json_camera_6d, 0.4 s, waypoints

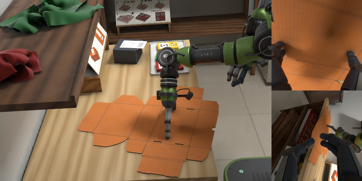R 377 -34 1616, -55 77 -32, -36 -57 -74, 14, tips 0 -14 142, 12 17 144, -12 17 144. L 123 117 1529, 6 85 52, -14 53 -84, 126, tips 0 89 136, 12 -88 136, -12 -88 137. Base. Camera 912, -8 -85 -52
{"right": {"position": [0.377, -0.034, 1.616], "rotation": [0.752, 0.291, -0.592, -0.360, -0.571, -0.738], "gripper": 0.014, "thumb": [0.000, -0.014, 0.142], "index": [0.012, 0.017, 0.144], "middle": [-0.012, 0.017, 0.144]}, "left": {"position": [0.123, 0.117, 1.529], "rotation": [0.988, 0.020, -0.153, -0.140, 0.526, -0.839], "gripper": 0.126, "thumb": [0.000, 0.089, 0.136], "index": [0.012, -0.088, 0.136], "middle": [-0.012, -0.088, 0.137]}, "base": [0.000, 0.000, 0.000]}

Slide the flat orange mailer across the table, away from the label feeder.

{"right": {"position": [0.376, -0.034, 1.616], "rotation": [0.751, 0.291, -0.593, -0.360, -0.572, -0.737], "gripper": 0.029, "thumb": [0.000, -0.024, 0.146], "index": [0.012, 0.022, 0.147], "middle": [-0.012, 0.022, 0.147]}, "left": {"position": [0.202, 0.118, 1.528], "rotation": [0.994, -0.108, 0.027, 0.079, 0.509, -0.857], "gripper": 0.126, "thumb": [0.000, 0.084, 0.139], "index": [0.012, -0.085, 0.139], "middle": [-0.012, -0.085, 0.139]}, "base": [0.000, 0.000, 0.000]}
